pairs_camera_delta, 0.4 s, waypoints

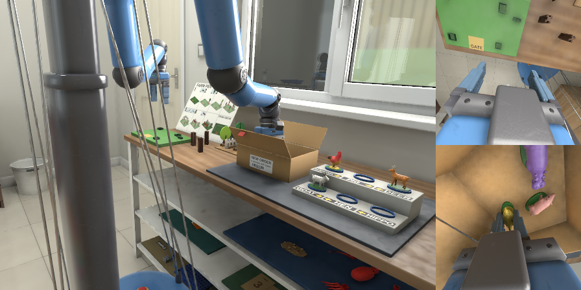R 183 57 1051, 3 99 14, 92 -8 38, 23. L -263 -203 1331, -2 96 27, 64 22 -74, 94. Base. Camera 372, 3 -96 -26

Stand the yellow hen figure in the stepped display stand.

R: position x=+0 y=-8 z=-3 grip=-3 | base forward=+0 left=+0 turn_left=+0.0
